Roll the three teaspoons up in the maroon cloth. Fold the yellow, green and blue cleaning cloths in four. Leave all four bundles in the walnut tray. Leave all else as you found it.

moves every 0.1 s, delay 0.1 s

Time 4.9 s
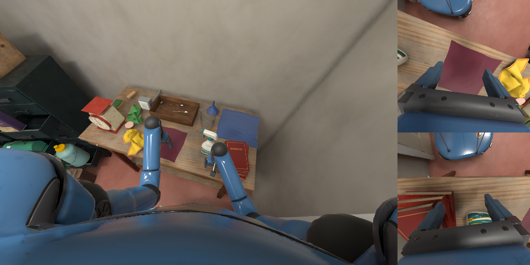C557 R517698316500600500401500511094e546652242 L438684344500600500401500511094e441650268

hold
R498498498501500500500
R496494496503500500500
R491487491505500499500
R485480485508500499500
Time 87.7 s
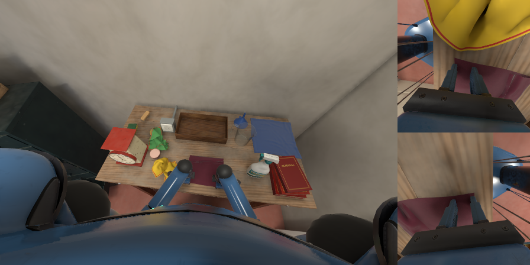C557 R524716295500600500488500401033e554652222 L476716302500600500511500599032e433651235

R500500500
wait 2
R500501500 L500501500
hold
R500502500 L500502500
hold
R500502500500500501497
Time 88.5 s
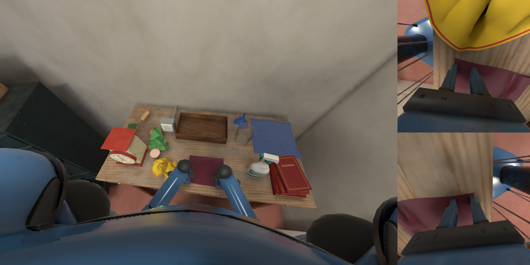C557 R524716295500600500488500401033e554652222 L476716302500600500511500599032e433652235

R500502500500500501490
R500502500500500500497
hold
R500502500500500500506
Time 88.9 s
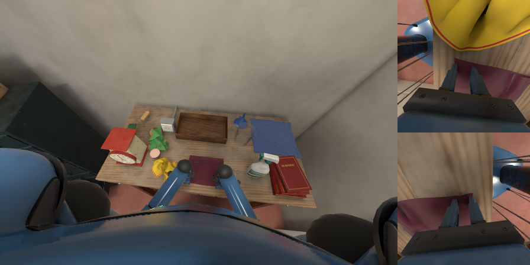C557 R524716295500600500488500401025e554652222 L476716302500600500511500599032e433652235

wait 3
R500502500500500500497 L500502500500500500497
hold
hold
L500502500500500500497
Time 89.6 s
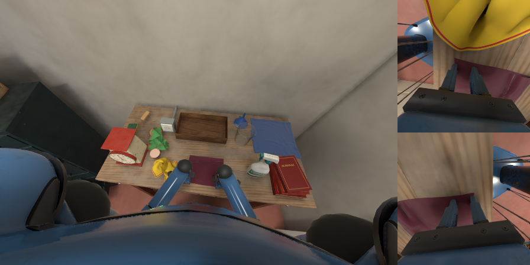C557 R524716295500600500488500401032e554652222 L476716302500600500511500599029e433651235

hold
R500502500500500500497 L500502500500500500497
hold
R501502500500500500497 L500502500500500500497
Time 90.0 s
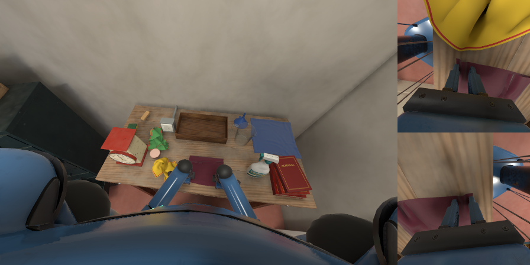C557 R524716295500600500488500401027e554652222 L476716302500600500511500599024e433651235

hold
R500502500500500500497 L500502500500500500497
hold
R500502500500499500497 L499502500500500500497
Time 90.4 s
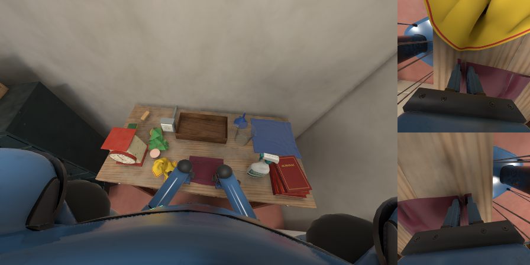C557 R524716295500600500488500401021e554652222 L476716302500600500511500599018e433651235

hold
R500502500500500500497 L500502500500500501497
hold
R500502500500500500497 L500502500499500500497
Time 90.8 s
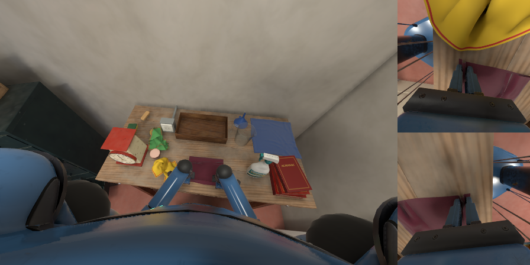C557 R524716295500600500489500401015e554652222 L476716302499600501511500599013e433652235

hold
R501502500500500501497 L499502501500500500497
hold
R500502500500500500497
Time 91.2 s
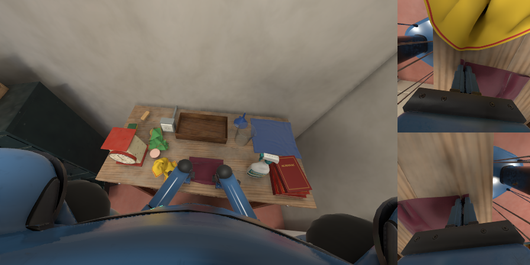C557 R524716295499600500489500401009e554652222 L476716302500600500511500599007e433652235

hold
hold
hold
L500502500
R501502500499500500507
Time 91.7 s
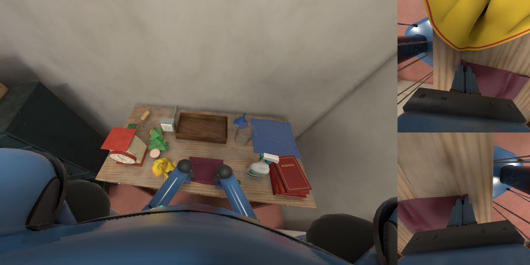C557 R524716295499600500489500401006e554652222 L476716302500600500511500599007e433652235

hold
hold
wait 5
R500500500500501499490 L500500500
R501497501 L500497501
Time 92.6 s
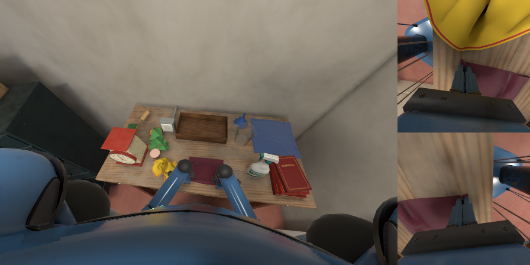C557 R524716296499600500489500401007e554652222 L476716302500600500511500599007e434652235

R501493502 L500493502
R500488503 L500488503
R500487504 L500486504
R501487504 L500487505500501500500
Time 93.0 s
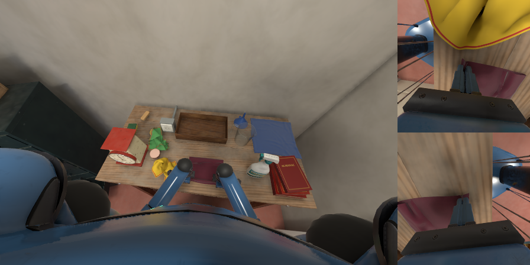C557 R524712296500600500488500401002e554652222 L476712303500600500511500599007e434652235

R501487505 L501488506
R501488506 L501488506
R501488507 L500488506
R501488507 L501488506
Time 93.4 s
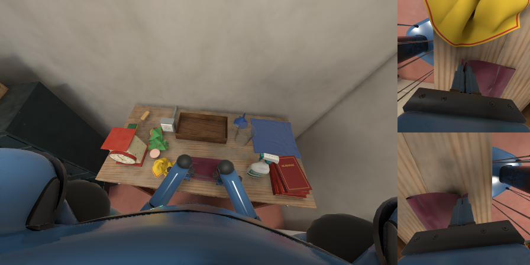C557 R524707299500600500488500401002e552652225 L476707305500600500512500599007e435652237

R501488506500500499500 L501488506
R500489506 L500489506
R500492504 L500492504
R500495503 L501495502
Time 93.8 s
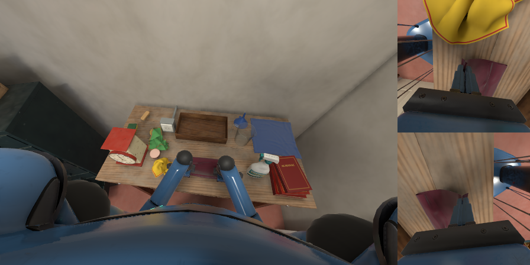C557 R524702302501600500488500401002e551652227 L477702308500600500512500599007e437652240

L500497501
R501499500
L500500500
hold
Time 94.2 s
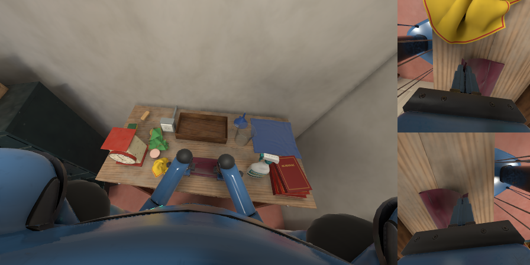C557 R525701302501600500488500401002e551652228 L477701308500600500512500599007e437652240

hold
R500498502 L500498502
R500496505 L501495505
R501492509 L502492509
R502488513 L502489513500499500500
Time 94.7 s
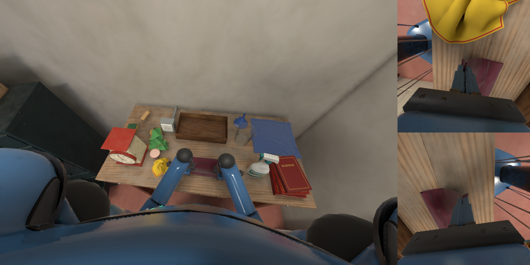C557 R525700304501600500488500401002e550653230 L477699310500600500512500599007e438653242

R502487515500500501500 L503488515
R502488516 L503488515
R502490516 L503490516499500500500
R502492517499500500500 L502492517498500500500
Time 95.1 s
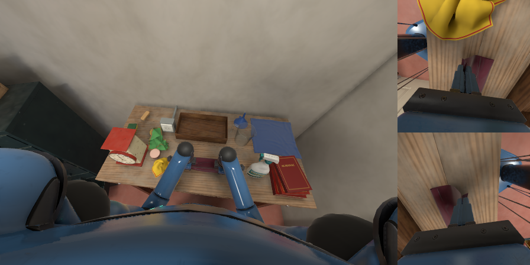C557 R526695309500600500488500401002e549653235 L478695316500600500511500599007e441653247

R502494517498500500500 L502493517498500500500
R503494518498500500500 L503494517498500500500
R503495518497500500500 L503495518498500500500
R502496518497500500500 L502496518497500501500
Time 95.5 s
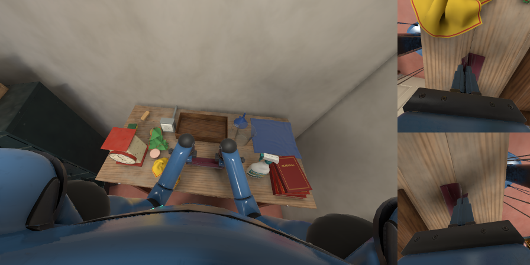C557 R527691318499600497488497401002e546652246 L479691324500600496511503599007e446652258

R502499517496501501500 L502499518496500501500
R503502517495500501500 L503502517495500500500
R503504517494500501500 L503504516494500500500
R502505518494500501500 L503505517494500501500
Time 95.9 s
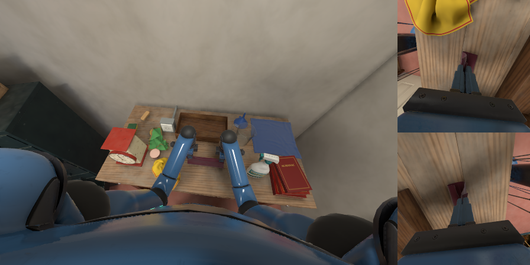C557 R528692326498599490488489401002e544650257 L480692332499599489511511599007e450650268

R502506517494500500500 L502506517494500501500
R502506516494500500500 L502506516494500501500
R502507514494500501500 L502507514494500501500
R502509513494500501500 L502509513494500501500
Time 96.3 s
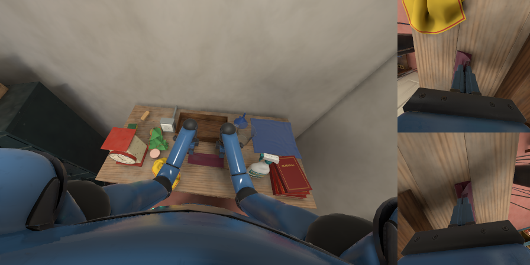C557 R529694333498598480488479403002e543646268 L481695339497598479511521597007e454646279

R502511512494500501500 L502511512494500500500
R502512512494500501500 L502512512494500500500
R502513512495500500500 L502513512495500501500
R502514511496500500500 L502514512496500501500
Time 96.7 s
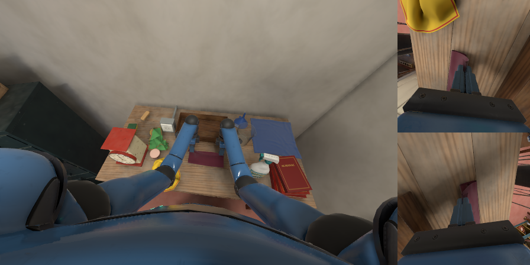C557 R530699338496596471489471405002e543643276 L482699344497595470511530595006e456642287

R501515510496500501500 L501514510496500500500
R501514509496500501500 L501514508497500500500
R501510507 L501511506498500501500
R500506504499500500500 L500506504
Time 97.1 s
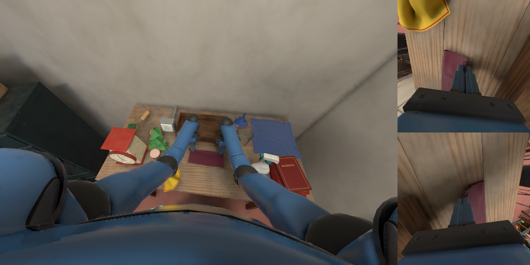C557 R530706343496593464489463408002e542636287 L483707349496593464511537592006e459636297

R500503501 L500502501500500500500
hold
hold
hold
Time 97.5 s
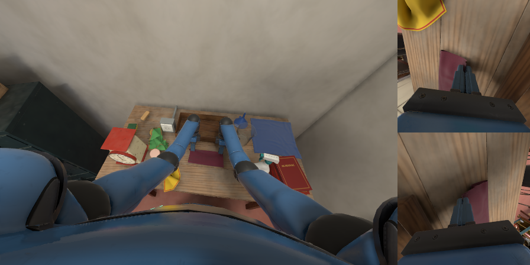C557 R530708344496593463489463408002e542635288 L483708350495593463511537592006e460635298

R500500500 L500501501
R500501502 L500502502
R501502504 L500502503
R501503504501500500500 L500503503501500499500
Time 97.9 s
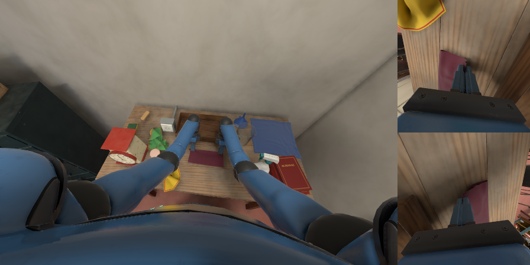C557 R530708345496593463489463408002e542634289 L483708350495593463511537592006e460634299

R501504504 L500504503
R501504505501500500500 L500504503501500500500
R500503506502500499500 L501503504502500500500
R500504505 L501503503
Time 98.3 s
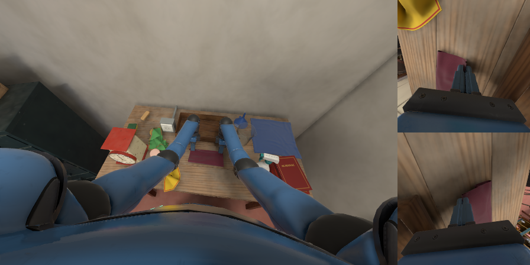C557 R531710347496593465489464407002e542633291 L483710352496593465511536593006e460633300

R501503503 L500503502
R501501502 L500502502501500500500
hold
hold
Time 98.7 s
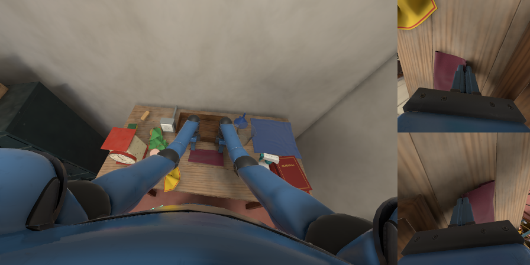C557 R531711348496594465489465407002e542632293 L483711353496594466511534593006e460633301

hold
hold
R500500500500500500540 L500500499500500500540
R500500500500500500540 L500500499500500500540
R500499500500500500540 L500499500500500500540
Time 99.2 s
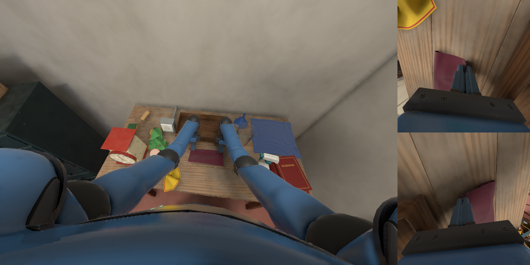C557 R531711348496594466489465407003e542632293 L483711353496594466511534593006e460633300

R500499499500500500540 L500499500500500500540
R500500499500500500533 L499500500500500500539
hold
hold
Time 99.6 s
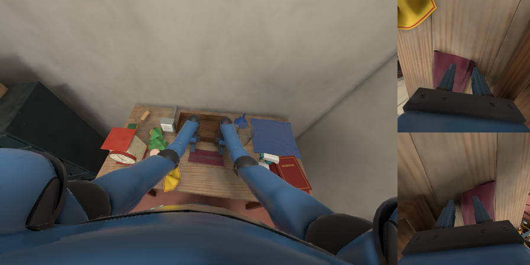C557 R531711348496594466489465407050e542632292 L483711353496594466511534593046e460633301

hold
hold
hold
hold
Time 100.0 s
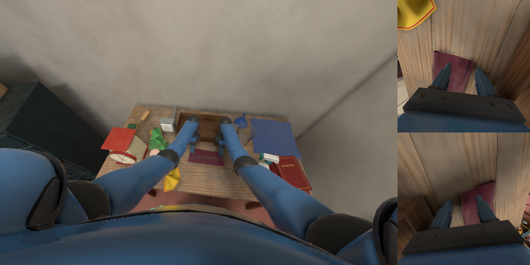C557 R531711348496594466489465407056e542632292 L483711353496594466511534593056e460633301

hold
R500497500501500500500 L501496500
R499493500502500500500 L501493500501500499500
R498489499504500500500 L502489499503500499500
R498485496505500500500 L502485497505500500500
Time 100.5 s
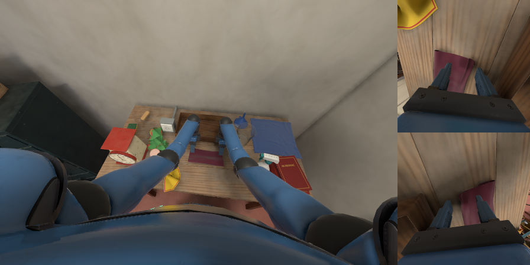C557 R531709348496595468489468406056e542635289 L483709353497594467511533594056e459635298

R496485493505500500500 L503485493505500500500
R494487490505500499500 L504487490505500499500
R493489488504500499500 L505488487505500499500
R493490487504500500500 L505490486504500500500
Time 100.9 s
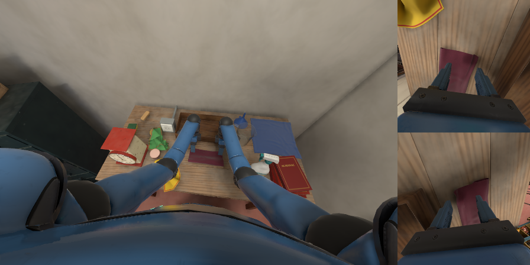C557 R529703345497597476489476404056e542641279 L485703350498597475511525596056e457641289

R494493490503500500500 L504494489503500500500
R496496494502500500500 L502496494
L501498497
hold
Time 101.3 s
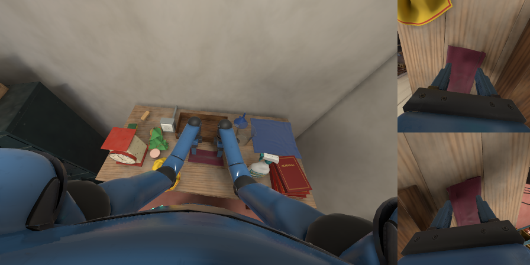C557 R527700341497598480489480403056e542644274 L486700346498598479511521597056e457643285

R500500500
hold
R500500499
R499501498 L501501498501500500500
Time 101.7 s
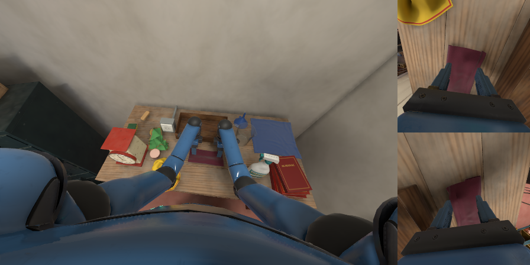C557 R527700341497598480489480403056e542644274 L486700346498598479511521597056e457643284

R497502496501500500500 L501502496
R495503493502500499500 L502504492502500500500
R494505490502500499500 L504505489503500499500
R493506489503500500500 L505505488503500499500
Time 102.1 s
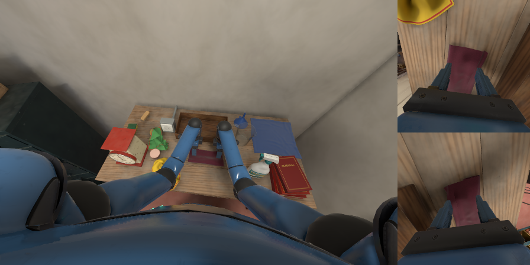C557 R525701339498598482488482402056e541645270 L487702343498598481511519598056e456645280

R492506488503500500500 L505506487503500500500
R493506489503500499500 L504507488503500500500
R494507490503499499500 L504507489503500499500
R495509491502499500500 L503508490503500499500
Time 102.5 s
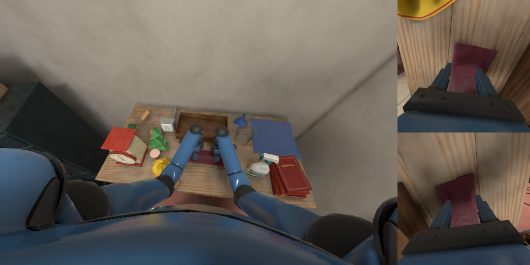C557 R522704335499599486488486402056e541647265 L489704339498599485511515598056e455647276

R496510493502500500500 L502510493503500500500
R498512495502501500500 L502513495503500500500
R499514497503500500500 L502514496
R499515498 L501514497501500500500
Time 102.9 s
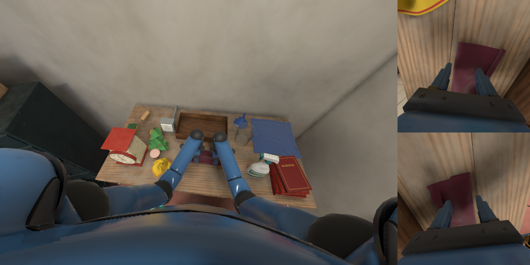C557 R521709331499599490488490401056e542649260 L490710335499600490512510599056e454649270

R500514498 L500514499501500500500
R500510500 L500510500
R500506500 L500506500
hold
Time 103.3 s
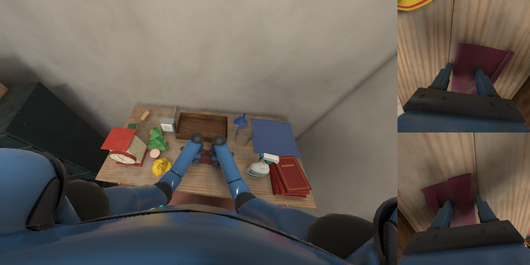C557 R520715331499600491489491401056e542649260 L491715335499600491512509599056e453649270

hold
hold
hold
R500500500500500500497 L500500500500500500497
hold
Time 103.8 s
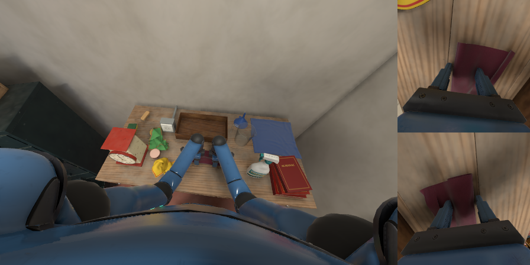C557 R520715331499600491489491401056e542649260 L491715335499600491512509599056e453649270

R500500500500500500497 L500500500500500500497
R500500500500500500497 L500500500500500500497
L500500500500500500497
R500499500500500500497
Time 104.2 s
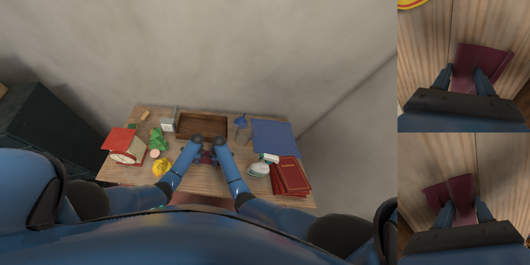C557 R520715331499600491489491401050e542649259 L491715335499600491512509599053e453649270

L500499499500500500497
R500500500500500500497 L500499499500500500497
L499500500500500500497
R500500499500500500497
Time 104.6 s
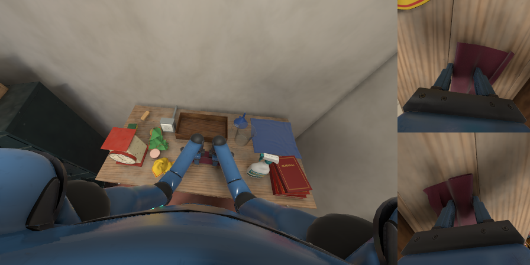C557 R520715331499600491489491401044e542649260 L491715334499600491512509599047e453649270

L500500500500500500497
R500500500500500500497
L500499500500500500497
R500499500500500500497
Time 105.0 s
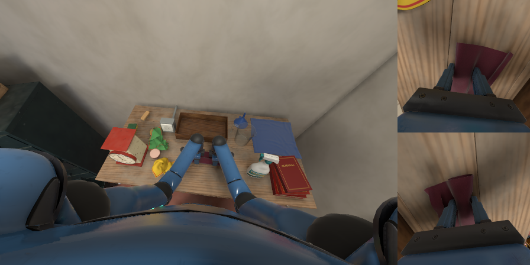C557 R520715331499600491489491401039e542649260 L490715335499600491512509599041e453649270

L500500500500500500497
R500500499500500500497
L500500500500500500497
R500500500500500500497
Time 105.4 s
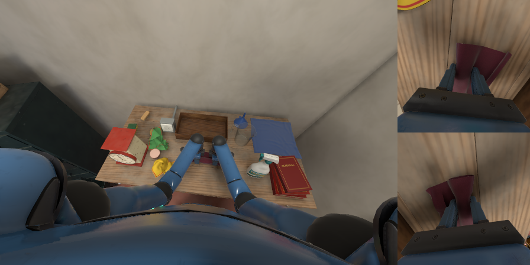C557 R520715331499600491489491401033e542649259 L490715335499600491512509599035e453649270

L500500499500500500497
R500500500500500500497
L500500500500500500497
R500500500500500500497
